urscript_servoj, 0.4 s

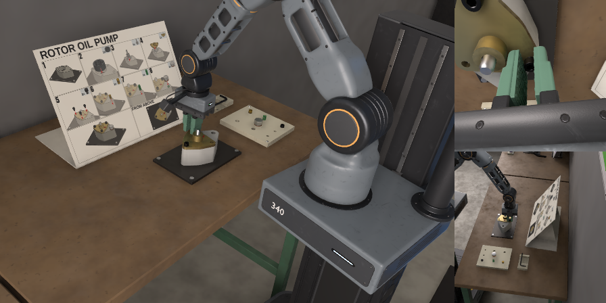R joints 84 37 110 0 33 -99, 105 -430 83, 0 -1 -100, 27 -96 1, 12. Torso joints 591. Base. Camera 832 405 737, -61 -58 -55, -74 67 11
servoj([1.4672, 0.6502, 1.9141, -0.0007, 0.5721, -1.7357])
rq_move(223)
set_torso([0.591])
set_base([0.000, 0.000, 0.0000])

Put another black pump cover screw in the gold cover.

servoj([1.4676, 0.6546, 1.9102, 0.0012, 0.5700, -0.8748])
rq_move(255)
set_base([0.000, 0.000, 0.0002])
